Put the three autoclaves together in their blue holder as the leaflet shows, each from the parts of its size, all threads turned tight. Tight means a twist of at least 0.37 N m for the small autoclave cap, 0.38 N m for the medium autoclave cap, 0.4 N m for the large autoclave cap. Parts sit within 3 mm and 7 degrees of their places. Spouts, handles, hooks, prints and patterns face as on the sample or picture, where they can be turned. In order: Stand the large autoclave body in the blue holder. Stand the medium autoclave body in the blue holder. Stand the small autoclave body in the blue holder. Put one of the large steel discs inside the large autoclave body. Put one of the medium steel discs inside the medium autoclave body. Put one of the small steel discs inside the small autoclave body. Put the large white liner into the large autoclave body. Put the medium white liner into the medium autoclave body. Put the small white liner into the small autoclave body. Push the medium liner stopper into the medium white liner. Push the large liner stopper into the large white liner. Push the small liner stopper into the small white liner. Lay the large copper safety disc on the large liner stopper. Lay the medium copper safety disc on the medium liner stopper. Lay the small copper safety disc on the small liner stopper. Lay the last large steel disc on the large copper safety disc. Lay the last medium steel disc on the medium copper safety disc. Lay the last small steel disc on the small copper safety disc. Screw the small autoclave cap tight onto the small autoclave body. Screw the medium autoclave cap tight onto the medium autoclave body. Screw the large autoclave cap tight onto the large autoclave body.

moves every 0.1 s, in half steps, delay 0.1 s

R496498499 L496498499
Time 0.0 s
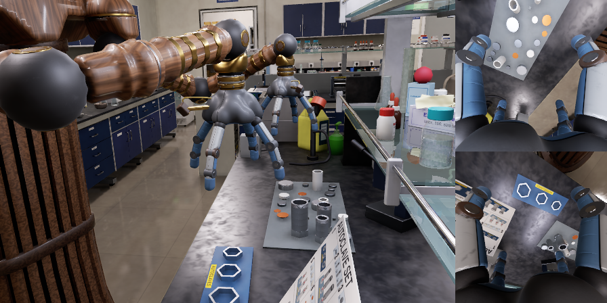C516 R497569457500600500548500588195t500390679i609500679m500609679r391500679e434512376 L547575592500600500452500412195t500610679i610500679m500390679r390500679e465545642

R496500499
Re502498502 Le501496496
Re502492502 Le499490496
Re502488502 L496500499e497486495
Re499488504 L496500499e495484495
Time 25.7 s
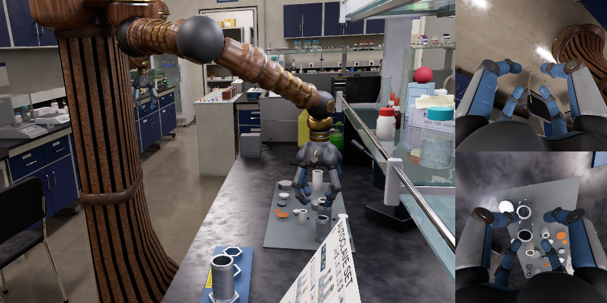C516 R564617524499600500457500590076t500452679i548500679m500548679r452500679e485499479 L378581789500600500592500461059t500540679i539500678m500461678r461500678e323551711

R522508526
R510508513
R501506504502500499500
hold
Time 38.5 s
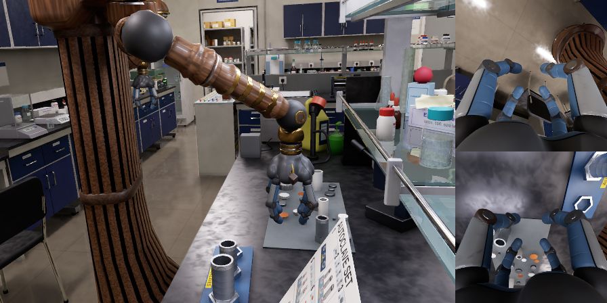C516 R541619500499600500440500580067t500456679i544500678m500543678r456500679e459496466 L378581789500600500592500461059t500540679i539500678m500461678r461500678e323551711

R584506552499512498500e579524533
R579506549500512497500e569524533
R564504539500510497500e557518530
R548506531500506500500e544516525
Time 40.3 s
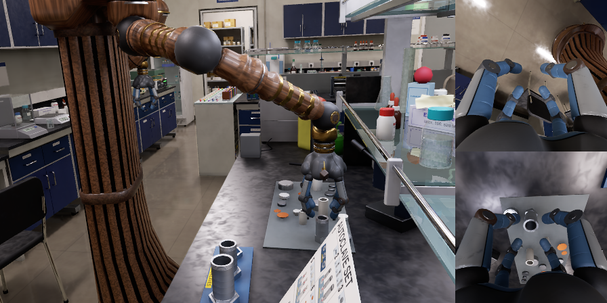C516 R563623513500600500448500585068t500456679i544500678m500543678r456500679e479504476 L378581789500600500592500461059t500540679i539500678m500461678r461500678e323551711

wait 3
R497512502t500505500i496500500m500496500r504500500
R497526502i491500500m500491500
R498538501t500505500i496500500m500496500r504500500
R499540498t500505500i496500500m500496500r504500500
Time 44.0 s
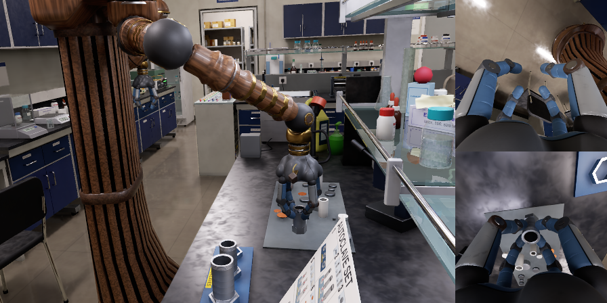C516 R539622506501600500457501590030t500475678i524501678m499525679r474500678e456498465 L378581789500600500592500461059t500540679i539500678m500461678r461500678e323551711

R402490476501506502500
R400492477500506503500e420478483
R400492477498506501500e416470485
R403490477500504500500e413474487
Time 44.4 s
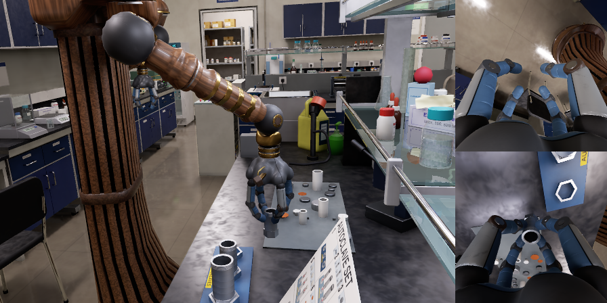C516 R514621500501600499462501592030t500475678i524501678m499525679r474500678e437493461 L378581789500600500592500461059t500540679i539500678m500461678r461500678e323551711

R409492478501506502500e418476494
R419494478501506502500
R438506487501504502500
R458516491
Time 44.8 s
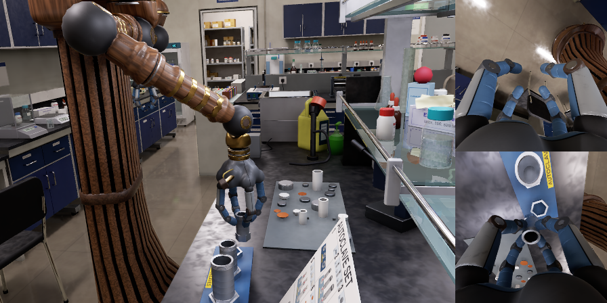C516 R496621495501600500465500594030t500475678i524501678m499525679r474500678e420490460 L377581789500600500592500461059t500540679i539500678m500461678r461500678e323551711

R479520496498502501500
R494516499
hold
hold
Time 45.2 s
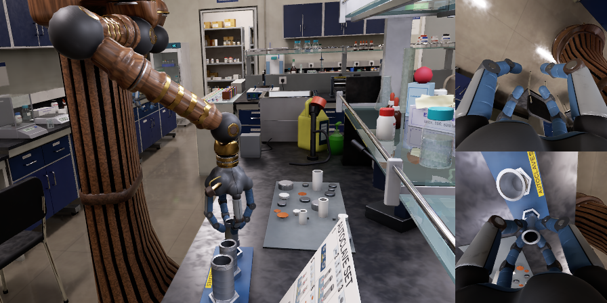C516 R493625494500600500466500594030t500475678i524501678m499525679r474500678e418492460 L378581789500600500592500461059t500540679i539500678m500461678r461500678e323551711

R500496503
hold
hold
Ri462497473r539502473
hold
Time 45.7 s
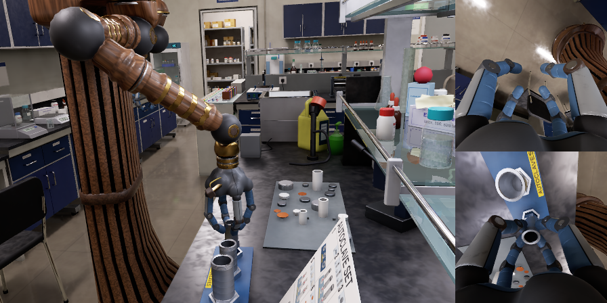C516 R493625494500600500466500594030t500475678i524500678m499525679r474500678e418492460 L378581789500600500592500461059t500540679i539500678m500461678r461500678e323551711

hold
R502496503
hold
R502496503
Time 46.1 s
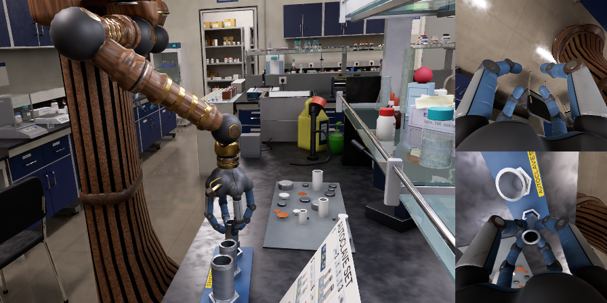C516 R494625494500600500466500594030t500475678i524500678m500525679r474500678e418492460 L378581789500600500592500461059t500540679i539500678m500461678r461500678e323551711

hold
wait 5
R498502501500498500500
R498508501500496500500
R498508501
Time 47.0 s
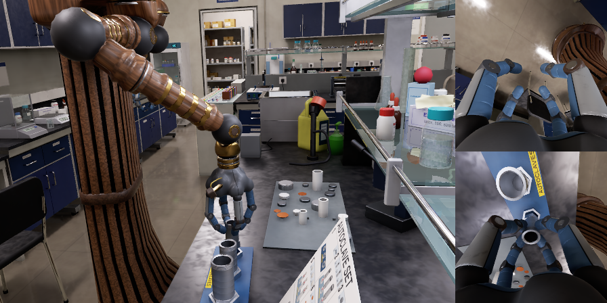C516 R494626494500600500465500594030t500475678i524500678m500525679r474500678e419493460 L378581789500600500592500461059t500540679i539500678m500461678r461500678e323551711

R500506503
R500508503
R501510502
R501512502
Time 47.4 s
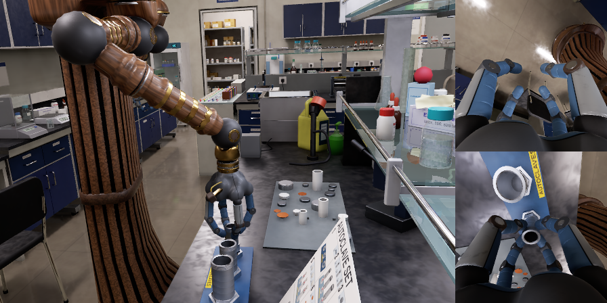C516 R493629494500600500465500594030t500475678i524500678m500525679r474500678e419495460 L378581789500600500592500461059t500540679i539500678m500461678r461500678e323551711

R500514503
R500512503
R500508503
R500502503
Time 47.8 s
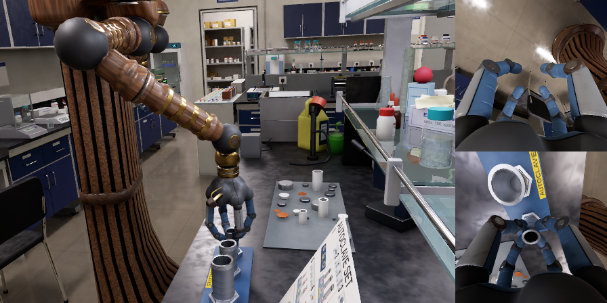C516 R494633494500600500465500594030t500475678i524500678m500525679r474500678e419498460 L378581789500600500592500461059t500540679i539500678m500461678r461500678e323551711

R500500503
hold
hold
R501496502
Rr539500473
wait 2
R500498503t500525485i465498477m501463475r536501477
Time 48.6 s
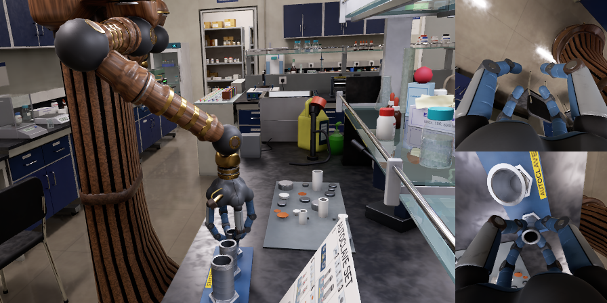C516 R494633494500600500465500594030t500475678i524500678m500525679r474500678e419498460 L378581789500600500592500461059t500540679i539500678m500461678r461500678e323551711

R500502503500498500500t500512494i483499491m500482490r518500491
Rt500499500i500500501m500500501r501500500
R498502501500498500500i501500500m500501500r499500500
R498504501500498500500t500499500i501500500m500501500r499500500
R498502501500498500500t500499499i502500499m500502499r499501499
